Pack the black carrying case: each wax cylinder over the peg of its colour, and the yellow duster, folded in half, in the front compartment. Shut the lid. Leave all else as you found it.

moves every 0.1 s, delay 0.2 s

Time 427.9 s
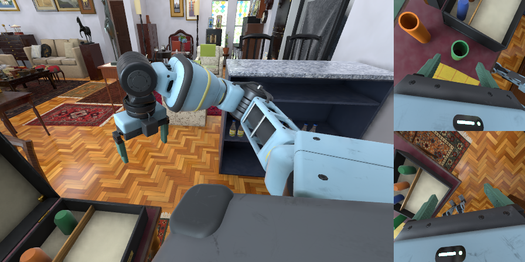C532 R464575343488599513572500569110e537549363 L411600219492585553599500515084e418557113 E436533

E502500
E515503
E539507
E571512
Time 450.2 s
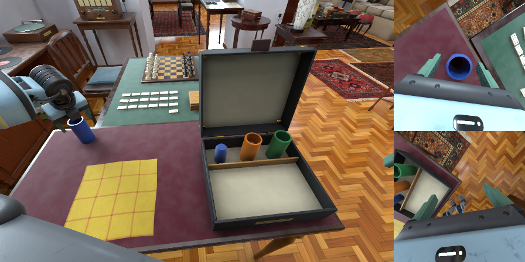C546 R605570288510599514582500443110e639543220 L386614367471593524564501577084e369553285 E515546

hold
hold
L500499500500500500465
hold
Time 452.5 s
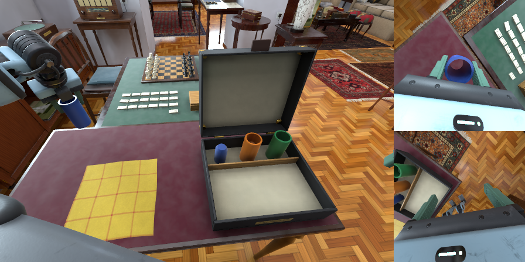C546 R605570288510599514582500443110e639543220 L398588364475593528574500567054e369547285 E515546

L553496488499518500500e509497511
L554499488500518500500e512499514
L555501487500518500500
L555501487500519500500
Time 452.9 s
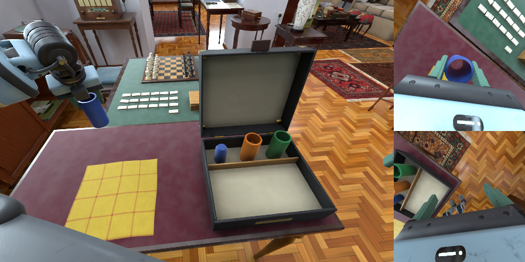C546 R605571289510599514582500443110e639543220 L424585358484592534591500542054e373546290 E515546

L554499487500519500500
L554500486499518500500
L554500486499518500500
L555500487500518500500
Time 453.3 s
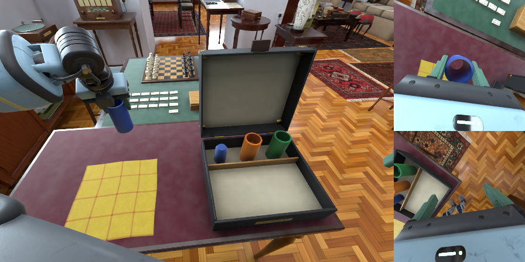C546 R605570289510599514582500443110e639543220 L447585353494593537599501515054e381548298 E515546

L555500487500518499500e527499520
L554500486500519500500e528498519
L554499486500519500500e532499519
L554500486500518500500
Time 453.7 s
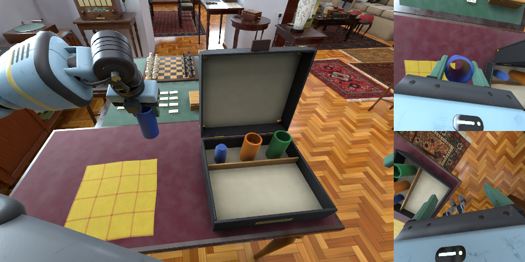C546 R605570288510599514582500443110e639543220 L471585346504593537599501487054e393547307 E515546

L554500486500518500500
L552499487500518499500
L549499487500517499500
L539500489500513500500
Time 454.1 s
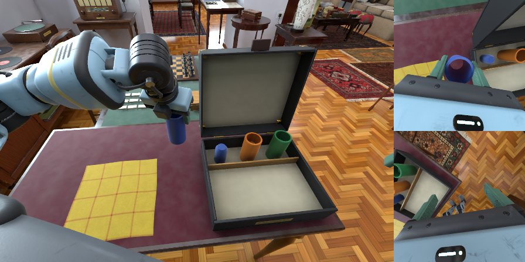C546 R605570288510599514582500443110e639543220 L491585341513593535593500464054e408548314 E515546

L527500493500509500500
L513500497
L504500499
L500500499500501500500
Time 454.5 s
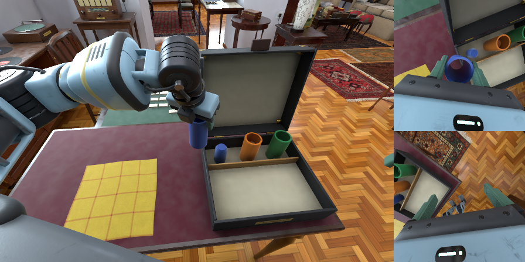C546 R605570288510599514582500443110e639543220 L503585338518593533587500451054e417548316 E515546

hold
hold
L512500502
L525501504
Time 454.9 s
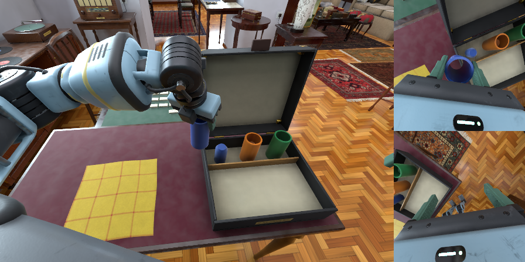C546 R605570288510599514582500443110e639543220 L503585338518593532587500450054e418548316 E515546

L538504506
L542507506
L532516504
L516526503
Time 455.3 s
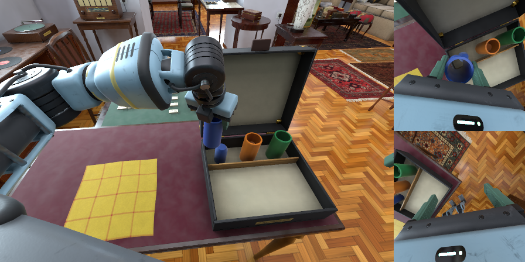C546 R605570288510599514582500443110e639543220 L518587340518593532587500450054e432548318 E515546

L505532502
L501532501
L500533500
L500532500
